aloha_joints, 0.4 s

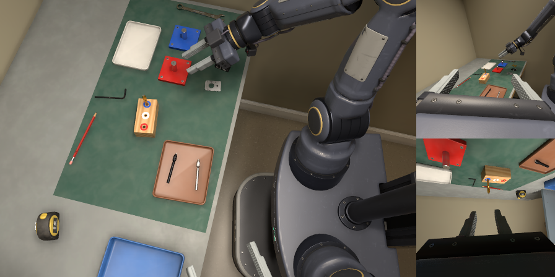R joints 77 -2 33 127 79 42 48, 423 -351 185, 83 28 -48, -33 95 -1, 37. L joints 23 -10 -1 135 72 76 35, 330 126 308, 40 -92 -7, -89 -37 -26, 110. Torso joints 433. Camera 359 109 919, 1 -33 -95, -100 -4 0
[0.398, -0.181, -0.014, 2.348, 1.256, 1.330, 0.607, 1.00, 1.343, -0.031, 0.570, 2.218, 1.375, 0.738, 0.841, 0.33, 0.433]

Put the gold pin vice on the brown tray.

[0.397, -0.181, -0.013, 2.348, 1.256, 1.331, 0.607, 1.00, 1.107, 0.135, 0.736, 2.177, 1.336, 0.173, 1.084, 0.33, 0.433]
